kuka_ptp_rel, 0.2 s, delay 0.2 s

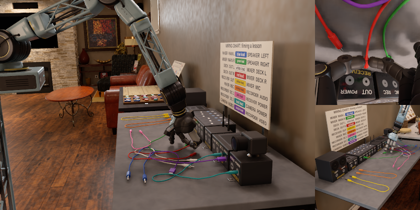R joints 23 63 -5 92 -110 -28 -16, 783 -253 28, 37 23 -90, -31 94 12, 4, tips 0 -16 158, 30 99 175, 0 11 161, -30 105 172. Torso joints 643. Camera 285 -1398 469, 29 94 -20, 95 -30 -3

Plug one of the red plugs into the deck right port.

PTP_REL {A1 0.01, A2 -0.04, A3 0.03, A4 0.06, A5 0.04, A6 0.04, A7 -0.06}
GRIP(0.0)
SET_ring({ring_x 0.0, ring_y 1.6, ring_z -1.0})
